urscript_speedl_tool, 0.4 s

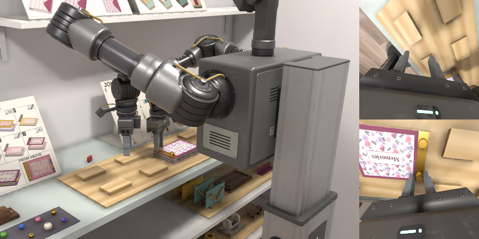R -73 591 1420, 0 100 -1, -39 0 -92, 23. L -166 515 1214, 0 100 0, -4 0 100, 50. Base. Camera 1466, 0 32 95, 100 -1 0

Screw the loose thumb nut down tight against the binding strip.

speedl(in_tool([0.000, 0.002, 0.001, 0.01, 0.01, -2.05]), a=5) # right
rq_move(202) # right
speedl(in_tool([0.000, 0.000, 0.000, 0.00, 0.00, 0.00]), a=5) # left
rq_move(140) # left
set_base([0.000, 0.000, 0.000])
